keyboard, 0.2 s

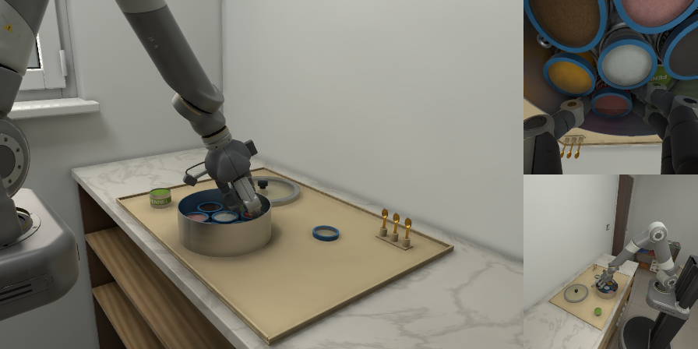R -14 381 869, 40 91 8, -29 4 95, 55, tips 0 -40 176, 30 34 178, 0 39 178, -30 110 168. Base. Camera 1300, 0 32 95, 100 -1 0

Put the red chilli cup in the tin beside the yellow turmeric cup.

> f1 thumb 0 -4 1 middle 0 5 1
